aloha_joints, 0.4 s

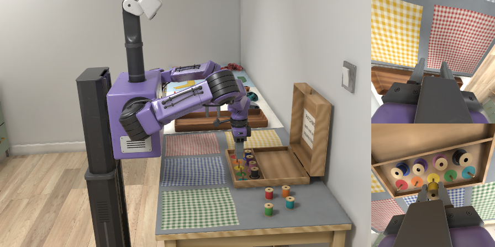R joints 115 9 59 100 -47 -72 98, 427 21 73, -1 0 -100, 0 -100 0, 27. L joints 160 100 28 136 -46 -127 -4, 348 339 140, 0 0 -100, -100 1 0, 42. Torso joints 668. Base. Camera 230 -1493 762, -1 94 -34, 100 -1 -5
[2.791, 1.745, 0.484, 2.370, -0.810, -2.219, -0.066, 0.45, 2.003, 0.157, 1.025, 1.742, -0.818, -1.260, 1.711, 0.29, 0.668, 0.000, 0.000, 0.000]

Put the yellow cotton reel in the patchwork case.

[2.791, 1.746, 0.484, 2.370, -0.809, -2.220, -0.065, 0.45, 2.002, 0.149, 1.011, 1.754, -0.846, -1.237, 1.724, 0.23, 0.668, 0.000, 0.000, -0.001]
